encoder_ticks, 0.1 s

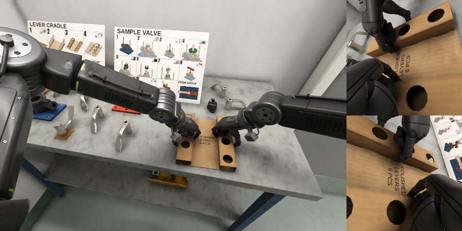R joints 101 41 -114 104 94 -42 0, 508 -93 897, -5 -11 -99, 50 86 -12, 41, tips 13 1 100, 12 73 101, 5 36 62, -8 34 56, -18 33 50. L joints 112 30 -126 111 81 -34 34, 475 40 897, -6 10 -99, -61 79 12, 39, tips 13 -3 100, 11 -74 100, 5 -36 62, -8 -33 56, -18 -33 50. Torso joints 672. Base. Camera 131 17 1347, 71 14 -69, 20 -98 0
3203,2515,753,3228,3122,1570,2050,41,13,1,100,12,73,101,5,36,62,-8,34,56,-18,33,50,3322,2389,615,3316,2972,1662,2430,39,13,-3,100,11,-74,100,5,-36,62,-8,-33,56,-18,-33,50,672,0,0,2048

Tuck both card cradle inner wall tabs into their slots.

3185,2510,773,3201,3175,1551,1949,40,13,1,100,12,70,101,5,38,64,-9,34,56,-17,33,50,3303,2390,633,3279,3085,1663,2244,22,11,-8,99,9,-63,99,5,-38,65,-8,-34,55,-18,-33,50,671,0,0,2048
